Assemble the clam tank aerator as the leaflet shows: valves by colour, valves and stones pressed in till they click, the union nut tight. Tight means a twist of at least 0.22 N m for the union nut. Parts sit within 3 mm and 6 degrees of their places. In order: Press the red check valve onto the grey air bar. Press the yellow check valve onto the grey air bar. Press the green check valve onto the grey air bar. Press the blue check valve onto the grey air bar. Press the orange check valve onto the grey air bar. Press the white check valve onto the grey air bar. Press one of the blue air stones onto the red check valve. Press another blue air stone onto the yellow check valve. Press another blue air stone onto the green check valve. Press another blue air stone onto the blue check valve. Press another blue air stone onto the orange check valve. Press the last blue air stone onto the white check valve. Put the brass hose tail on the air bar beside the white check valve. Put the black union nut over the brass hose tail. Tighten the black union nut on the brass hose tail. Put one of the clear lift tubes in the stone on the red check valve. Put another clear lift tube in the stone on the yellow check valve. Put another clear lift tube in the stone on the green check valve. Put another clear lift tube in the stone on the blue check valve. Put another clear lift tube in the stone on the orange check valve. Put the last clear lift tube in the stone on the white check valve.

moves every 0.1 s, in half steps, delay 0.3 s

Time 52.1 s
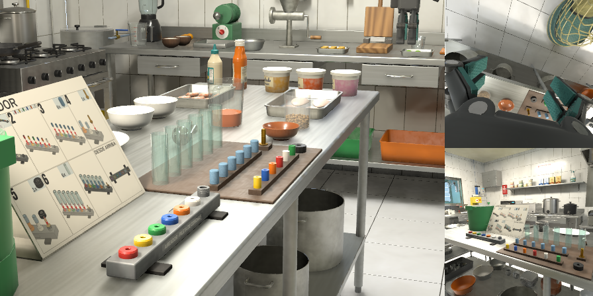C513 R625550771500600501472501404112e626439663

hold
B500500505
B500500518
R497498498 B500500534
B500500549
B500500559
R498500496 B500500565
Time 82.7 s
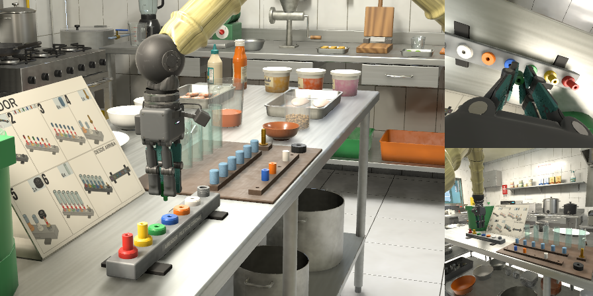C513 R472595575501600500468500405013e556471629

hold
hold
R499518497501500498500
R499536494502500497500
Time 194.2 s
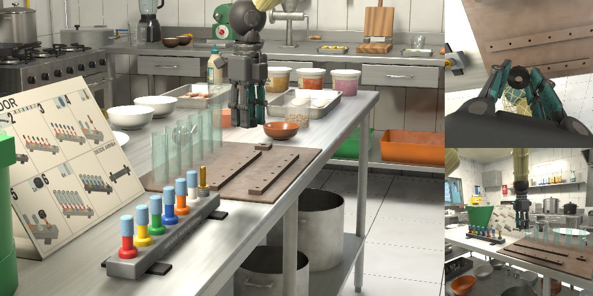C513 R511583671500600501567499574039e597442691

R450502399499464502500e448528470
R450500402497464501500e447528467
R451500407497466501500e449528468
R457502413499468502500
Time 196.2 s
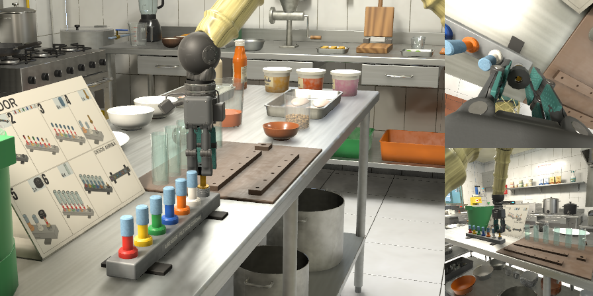C513 R488598625500600500515500599039e564461673

R500528500
R501520498499508502500
R501508498502544501500
R500506500502582501500
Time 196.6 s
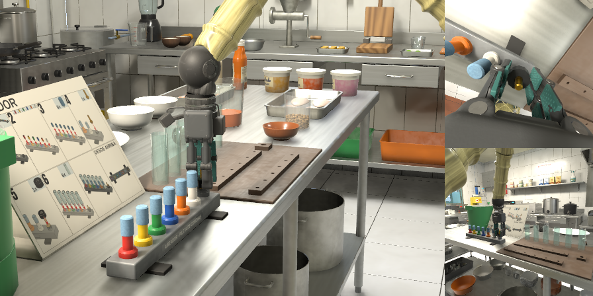C513 R488605625500600500515500599039e561464672

R500506500500600500500e512478421
R500506500502602501500
R501504498503602499500
R498504499503604499500
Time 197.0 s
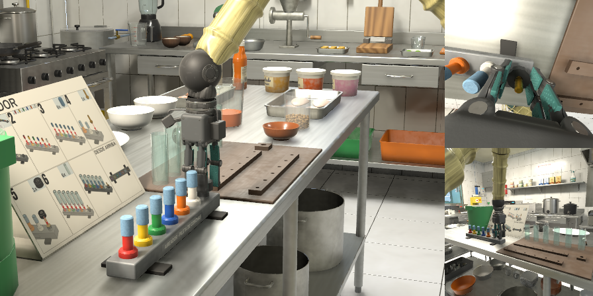C513 R488607625500600500554500584039e561463665

R498504499503604499500
R498504499503604499500
R498504499503602499500e512502410
R498504499503602499500
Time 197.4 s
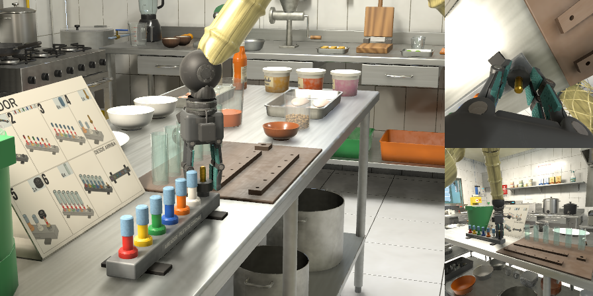C513 R488607625500600499598500521039e564459648

R497502498503602499500
R497502498503604499500
R496502499502604501500e510518413
R496502499502602501500
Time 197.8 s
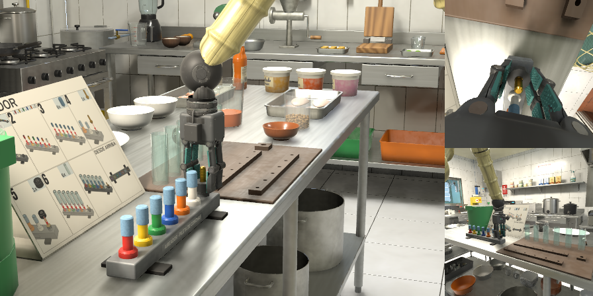C513 R488607625500600500584500446039e567459631

R496502499502596501500e504512462
R496502499502592501500e500504493
R494502501502590501500e499502497
R496502499502590501500e499504494
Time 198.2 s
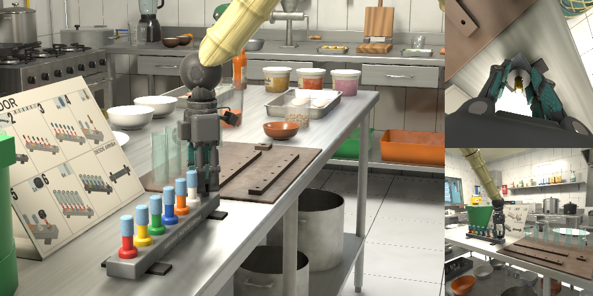C513 R488607625500600500522500402039e569462614

R496502499502590501500e500504493
R494502501502590501500e500504493
R494502501502590501500e499502494
R496500502502590501500e499502494
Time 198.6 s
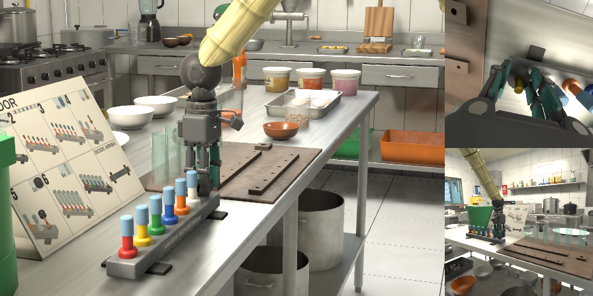C513 R488607625500600500455500410039e569462613

R496500502502590501500e498500503
R496500502502590501500e499500504
R496500502500590500500e498502499
R496500502500570500500e498502499
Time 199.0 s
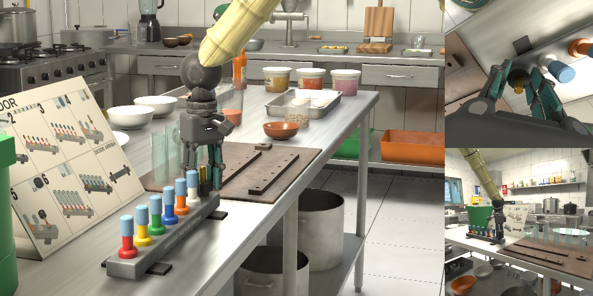C513 R488607625500600500409500459039e569462612

R497500501502532501500
Re499502502
hold
R496500502500502500500
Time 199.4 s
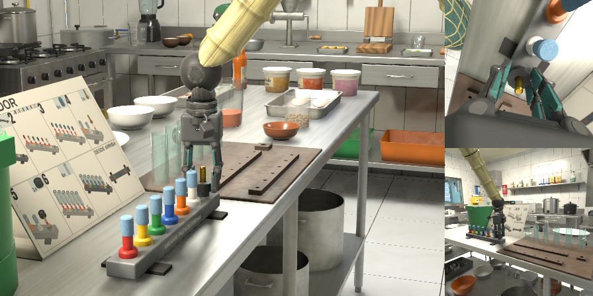C513 R488607625500600499401500514039e569462613

hold
hold
R500496500500500500510e502496504
R501494498500500500508e502494511
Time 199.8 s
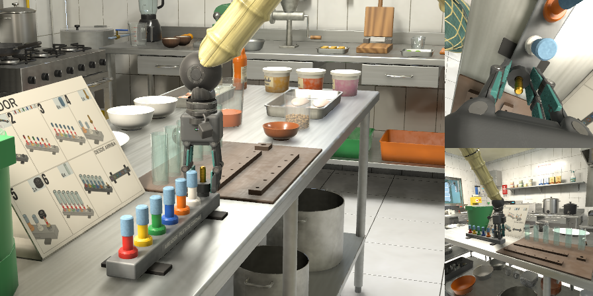C513 R488607625500600500401500515039e569462613

Re502492516
R501494498502498501500e499494516
R500492500500492500500
R500490500500484500500
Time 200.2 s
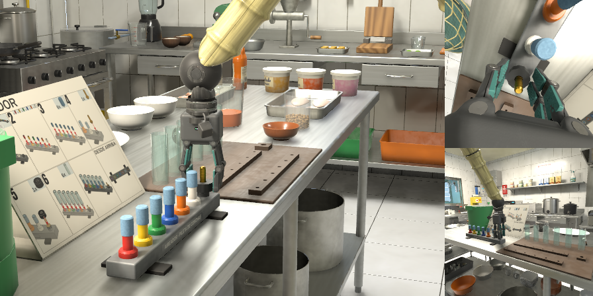C513 R488607625500600500401500515048e570461615

R500480500500474500500
R501474498500462500500
R500482500500434500500
R500494500500408500500
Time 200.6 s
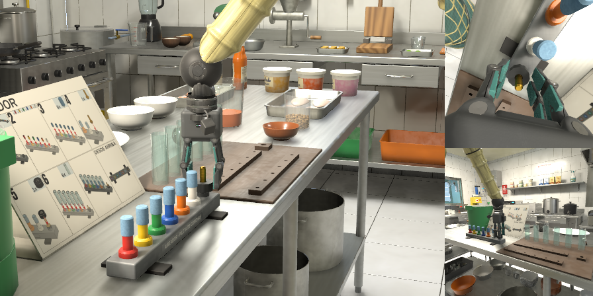C513 R488605625500600500400500506047e570459618

R499500502498396499500
R500500500498396499500
R501500498500396500500e485502584
R501500498500394500500
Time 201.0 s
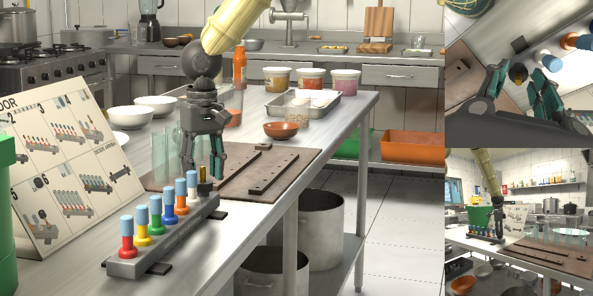C513 R488602624500600500413500451047e570456629

R500500500500394500500
R500500500500396500500
R503500499498394499500
R501500498498394499500
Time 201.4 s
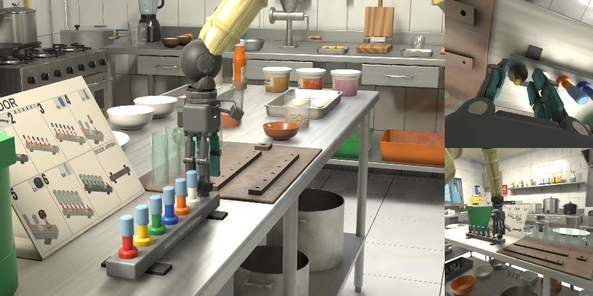C513 R488602624500600500476500403047e567456647

R500500500498396499500e484528585
R500500500500396500500
R500502500500394500500
R501500498498394499500
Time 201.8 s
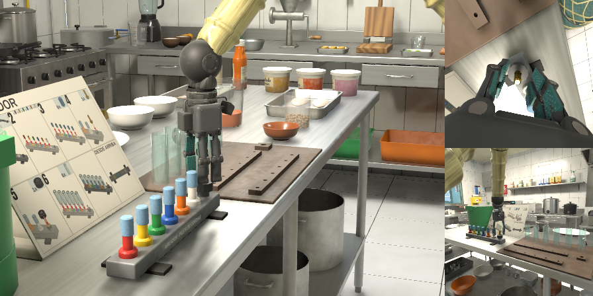C513 R488602624500600500554500416047e564460665

R501500498498394499500e488544576
R500500500497396501500
R500500500498396499500
R501500498500394500500
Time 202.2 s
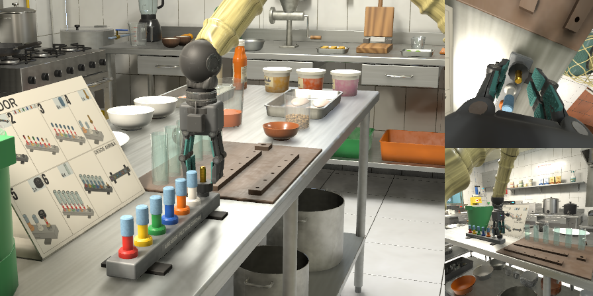C513 R488602624500600500598500482047e561467682

R501502498500394500500e489544553
R501500498498394499500
R500500500498396499500
R500502500498402499500
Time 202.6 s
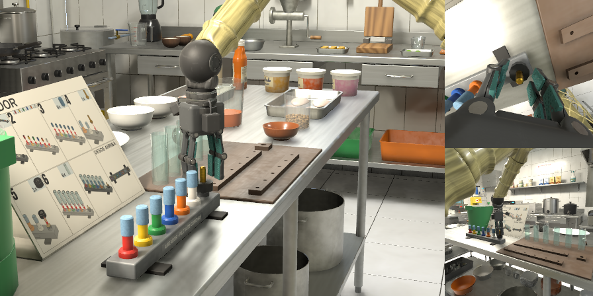C513 R488602624500600501580500560047e558477695

R501514498500440500500e492520512
R501526498499480502500e492508494
R501524498
R500512500
